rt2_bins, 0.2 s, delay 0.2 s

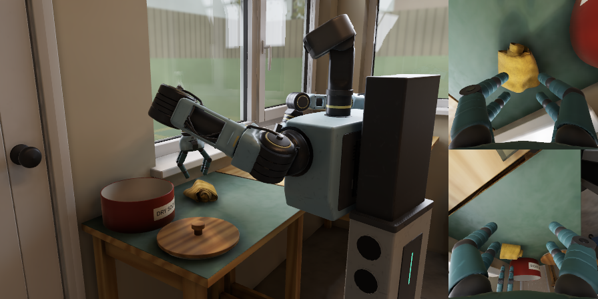R 365 -136 121, 10 36 -93, -96 29 1, 80, tips 18 -48 131, 19 48 131, -19 48 131, -19 -48 131. L 518 117 98, -4 -8 -100, 46 88 -9, 45, tips 18 30 131, 19 -31 131, -19 -30 131, -19 30 131. Base. Camera -448 830 466, 73 -64 -24, -66 -75 -1

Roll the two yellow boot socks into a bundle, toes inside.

0 128 128 128 128 128 128 70 128 128 128 128 128 128 128 128 128 128 128 128 122 119 131 133 125 114 128 128 129 128 128 127 128 128 127 128 128 129 128 128 128 128
